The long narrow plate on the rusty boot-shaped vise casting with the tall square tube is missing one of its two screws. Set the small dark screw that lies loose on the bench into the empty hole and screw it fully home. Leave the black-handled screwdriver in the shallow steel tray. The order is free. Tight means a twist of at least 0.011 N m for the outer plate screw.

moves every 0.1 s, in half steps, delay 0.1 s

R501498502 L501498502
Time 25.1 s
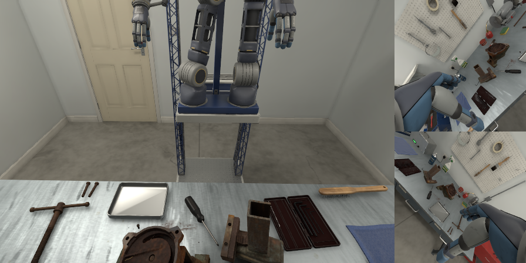C535 R450543458500600500497500400081t513490603i518589604m503590605r489590602e514506529 L554533408500600500502500600080t513510603i518411604m503411605r489410602e561501513

hold
Ri501500500r500491501
Rm501500500r500464495
Ri502500500m502500500r502446473
Rr502455456
Rr502478459
Rr501496477
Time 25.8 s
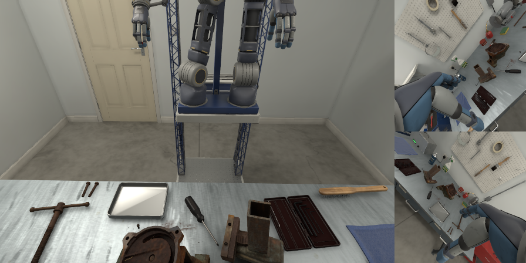C535 R450543458500600500497500400081t513490603i520589604m505590605r491534571e514506529 L554533408500600500502500600080t513510603i518411604m503411605r489410602e561501513

hold
Rt500501500i500499500m500499500r500500497
R499506492500504500500t500512501i500485501m500488500
R498516475500508500500
R499528452500516500500t500515501i500487500m500488500
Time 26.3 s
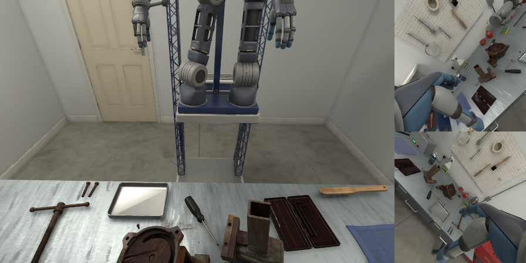C535 R450545456500600500495500400075t513495604i520581606m505584605r491534556e513506528 L554533408500600500502500600080t513510603i518411604m503411605r489410602e561501513

R499538433498522501500t500512500i500489500m500488500
R499546420498526501500t500513500i500488500m500488500
R499550414500528500500t500513500i500488500m500488500
R500552410500530500500t500512500i500488500m500488500
R500552410498530501500t500510500i500495500m500488500
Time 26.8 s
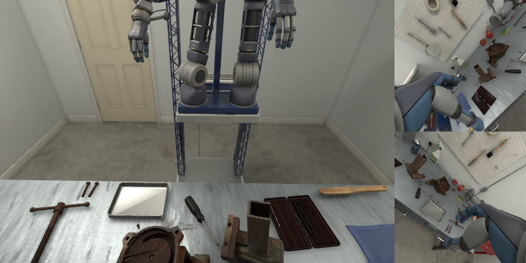C535 R449556436500600501474501403037t513514605i520562605m505566605r491534556e508503519 L554533408500600500502500600080t513510603i518411604m503411605r489410602e561501513

R500552410498528501500t500508500i500495500m500495500
R500552410500528500500t500503500i500496500m500494500
R499550412500528500500t500499500i500499500m500499500
R499548418498528501500t501514496i499492498m500491497r500500499
R500546422498528501500t500506498i500496499m500497498
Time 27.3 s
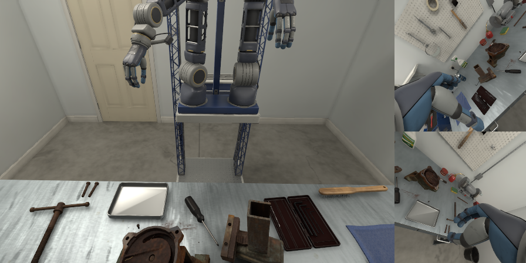C535 R449570412500600501450501413022t513522605i520556605m505556606r491534556e494501503 L554533408500600500502500600080t513510603i518411604m503411605r489410602e561501513

R500544422498526501500t502519493i499490497m500491496r500500498 L499498504
R499546420498526501500t500494502i501503501m500503502r500500501
R499554420498528501500
R499560418498528501500t499489504
R499564418498520501500
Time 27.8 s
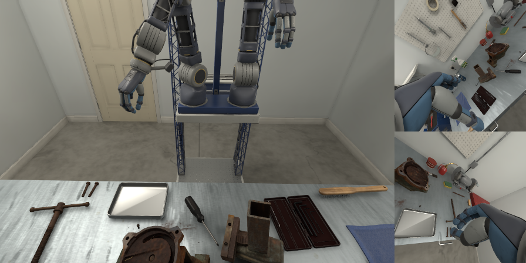C535 R449584390500600501431501428014t513527604i520553605m505553605r491534555e475507482 L554533408500600500502500600080t513510603i518411604m503411605r489410602e561501514

R500568422i500501500
R499572427498500501500
R500574429498496501500
R500578430500494500500
R499580433500494500500
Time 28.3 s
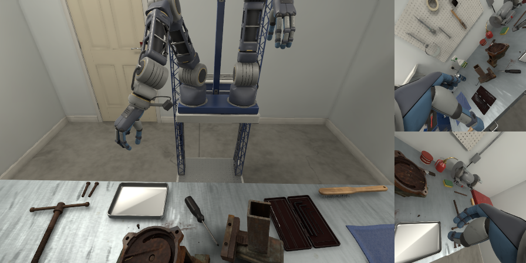C535 R449604369500600500428500431018t513524605i520555605m505554606r491534556e468521459 L554533408500600500502500600080t513510603i518411604m503411605r489410602e561501514

R500582435498494501500
R501582439498494501500
R501586445498494501500
R501592451498492501500
R501598464500488500500e490572449
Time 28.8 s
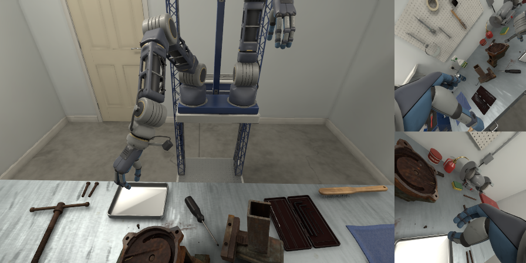C535 R448627352500600500432500427018t513524605i520555605m505554606r491534556e466539440 L554533408500600500502500600080t513510603i518411604m503411605r489410602e561501514

R500598475500484500500e486568458
R500592487498484501500e495560464
R501582496498484501500
R500562500500488500500
R499542503500492500500
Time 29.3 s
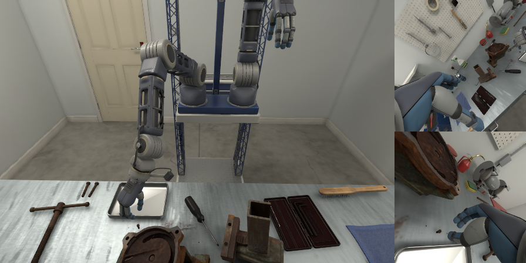C535 R449652347500600500442500418018t513524605i520555605m505554606r491534556e465553432 L554533408500600500502500600080t513510603i518411604m503411605r489410602e561501514

R501524502
R501512502498498501500
hold
hold
hold
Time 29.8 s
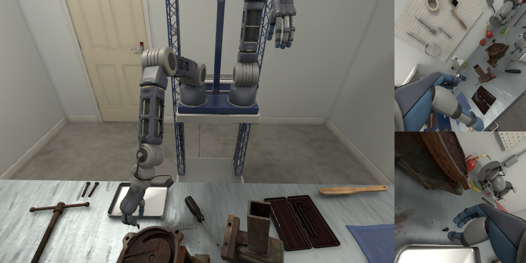C535 R448657347500600500445499417018t513524605i520555605m505554606r491534556e466556430 L554533408500600500502500600080t513510603i518411604m503411605r489410602e561501514

hold
hold
R501496504
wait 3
R498514501
R497530497
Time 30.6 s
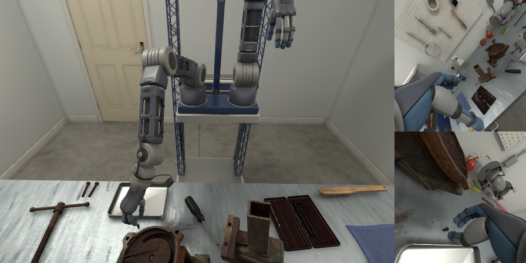C535 R449657347500600500445499417018t513524605i520555605m505554606r491534556e466556430 L554533408500600500502500600080t513510603i518411604m503411605r489410602e561501514

R499534496
R500528500
R501518502
R501512502
R501506502
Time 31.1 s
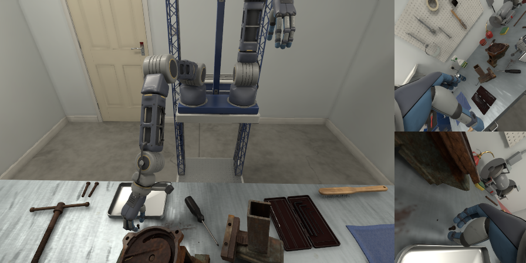C535 R448664346500600500445499417018t513524605i520555605m505554606r491534556e467561428 L554533408500600500502500600080t513510603i518411604m503411605r489410602e561501514

hold
hold
Rt500506500i500495500m500494500
hold
Rt500506500m500494500
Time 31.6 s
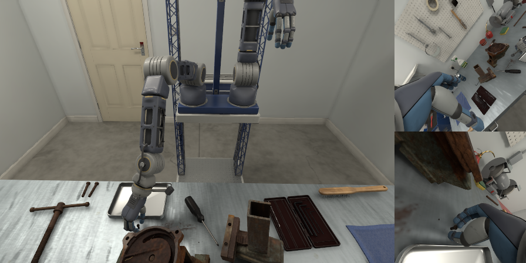C535 R448665346500600500445499417011t513527605i520552605m505551606r491534556e467562427 L554533408500600500502500600080t513510603i518411604m503411605r489410602e561501514

Rt500506500i500495500m500494500
Rt500505500i500495500m500494500
Rt500505500i500495500m500494500
Rt500503499i499499500m500498499
Rt500506497i499498498m500499498r500500498
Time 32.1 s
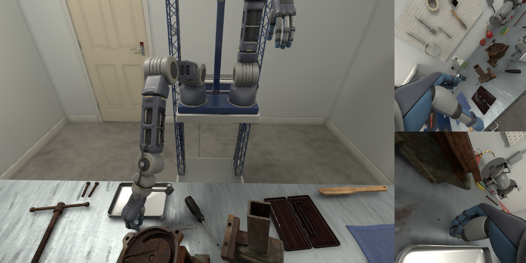C535 R448665346500600500445499417002t513531606i521548606m505544606r491534556e467561427 L554533408500600500502500600080t513510603i518411604m503411605r489410602e561501514

hold
Rt501508498i499494498m500497499r500500497
Rt501507499i499494499
hold
Ri499495499r500501498
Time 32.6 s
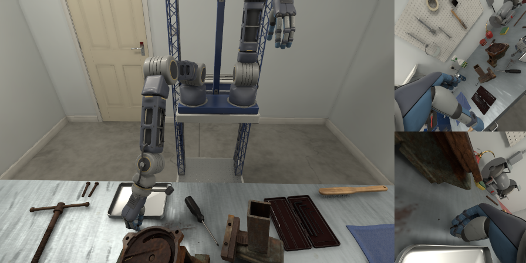C535 R448665346500600500445499417000t512533605i521548606m505543605r491534553e467562427 L554533408500600500502500600080t513510603i518411604m503411605r489410602e561501514

R501494502
R501478502502498499500
R499456504
R502432508502496499500e477458526
R511416509503494501500i498494498m500500501
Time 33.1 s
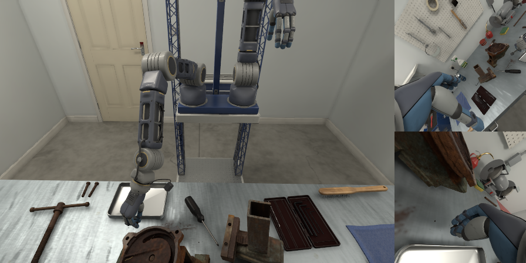C535 R448657347500600501446501416000t512534605i521549606m505542605r491535551e464556431 L554533408500600500502500600080t513510603i518411604m503411605r489410602e561501514

R533412504504494501500
R559422500504492501500
R583448496504492501500
R598474491504494501500
R606490489504494501500e543504484
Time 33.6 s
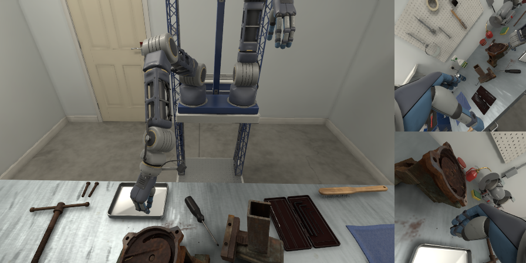C535 R465641346499600505452504413000t512534605i520549606m505543606r491535551e470546434 L554533408500600500502500600080t513510603i518411604m503411605r489410602e561502514

R606494489504494501500
R606498489504494499500
R608498488504494499500
R606496489503494501500
R605494487503494501500t502506498m500500499
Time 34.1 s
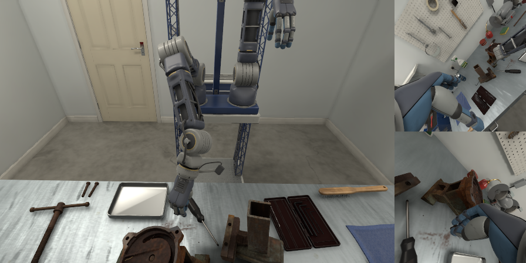C535 R493640342498600508456507410000t512534605i520549606m505543606r491535551e483549429 L554533408500600500502500600080t513510603i518411604m503411605r489410602e561502514

R603496487503494501500e548528480
R604498489504496501500
R594500491504496499500
R582504492502494499500
R551514496
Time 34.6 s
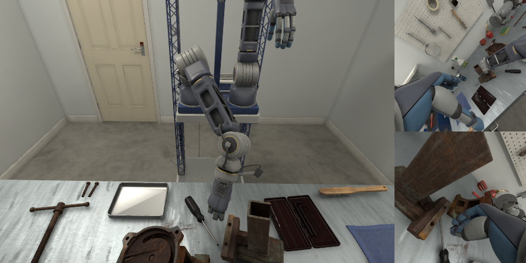C535 R519641339498599511461509409000t513534605i520549606m505543605r491535551e496557425 L554533408500600500502500600080t513510603i518411604m503411605r489410602e561501514

R527520500
R509518501
R505510503
hold
R499500503
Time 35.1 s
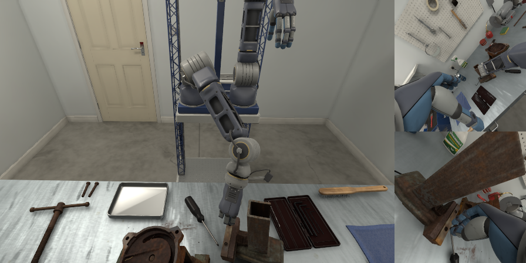C535 R523645339497599511461509408000t513534605i520549606m505543605r491535551e499560424 L554533408500600500502500600080t513510603i518411604m503411605r489410602e561501514

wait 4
R498498501
hold
R499498503
hold
hold
hold
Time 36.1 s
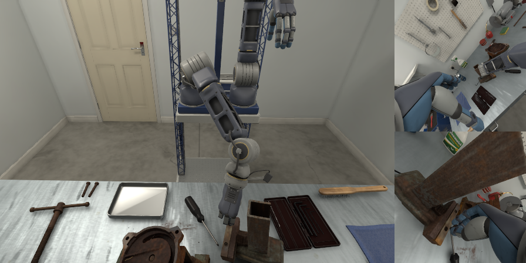C535 R522645338497599511461509408000t513534605i520549606m505543605r491535551e499560424 L554533408500600500502500600080t513510603i518411604m503411605r489410602e561501514

hold
Le487500498
hold
Le480500498
Le479502499
Le479502499
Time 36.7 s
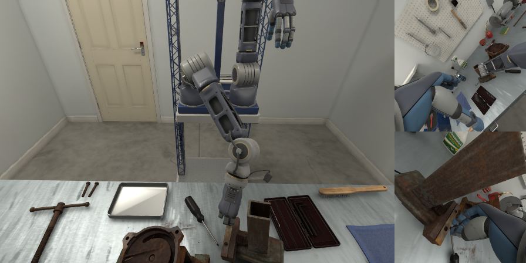C535 R522645338497599511461509408000t513534605i520549606m505543605r491535551e499560424 L554533408500600500502500600080t513510603i518411604m503411605r489410602e557502514

hold
Le482500497
Le476502497
Le476502497
Le480502496
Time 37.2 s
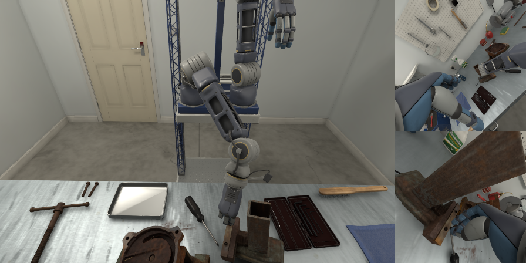C535 R522645338497599511461509408000t513534605i520549606m505543605r491535551e499560424 L554533408500600500503500600080t513510603i518411604m503411605r489410602e552502513

Le478502497
Le475502495
Le475504495
L501500502t500497501i500503501m500503500r500504500e475504493
L505514496498500501500t500489501i500512501m500512500r500512500e484502495
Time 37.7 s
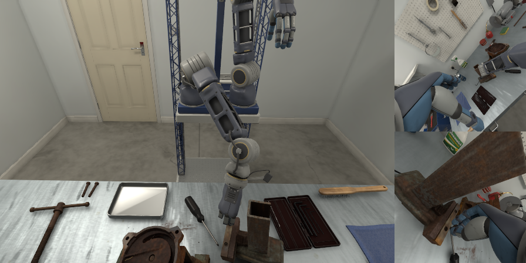C535 R522645338497599511461509408000t513534605i520549606m505543605r491535551e499560424 L554533408500600500502500600080t513510603i518411604m503411605r489411602e545503512

L508532487494500500500t500488501m500512500r500512500
L515556474490500501500t500487500i500512500m500512500r500512500
L519574467488498502500t500490500i500510500m500512500r500512500
L522586459486498502500t500489500i500511500m500512500r500512500
L522592457484500501500t500487500i500511500m500512500r500512500
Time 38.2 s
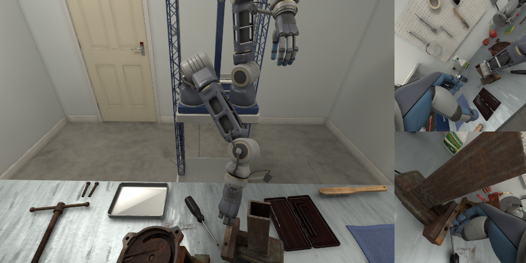C535 R522645338497599511461509408000t513534605i520549606m505543605r491535551e499560424 L558549400499600492502508600050t513493605i518430606m503430605r490430602e548502510

L524594457484498501500t500497500i500502500m500502500r500505500
L524594457484498503500t501478495i500511498m500506498r500505500
L523594455484498503500t500497500i500504500m500504500r500503500
L526596456484498501500t500498500
L523596455484500501500t501484495i500511497m500507499
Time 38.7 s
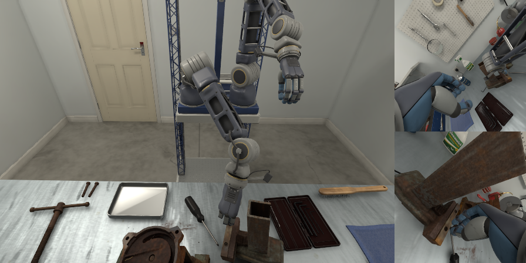C535 R522645338497599511461509408000t513534605i520549606m505543605r491535551e499560424 L564575387497597478500522597028t513479604i518440605m503439605r490438602e563502496

L526594456485498501500t500503500i500499500m500501500
L528592455484498501500t500504501i500498500
L519594456484500501500
L517594455484498503500e609572408
L510596455484498501500
